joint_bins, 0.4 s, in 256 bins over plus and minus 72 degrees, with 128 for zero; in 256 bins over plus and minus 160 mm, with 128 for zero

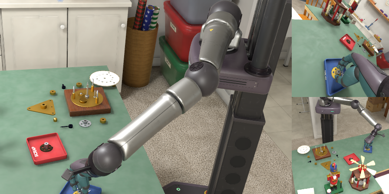R joints -78 100 -63 33 35 75 109, 443 494 31, 0 0 -100, 65 -76 0, 20, tips 15 28 124, 24 64 125, 7 63 126, -10 40 66, -22 39 60. Torso joints 847. Base. Camera 260 1416 977, 2 -84 -54, -99 -9 11

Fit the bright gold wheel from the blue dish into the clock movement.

128 128 128 127 128 128 128 16 128 131 128 128 124 128 128 124 128 128 128 128 128 128 128 128 128 128 128
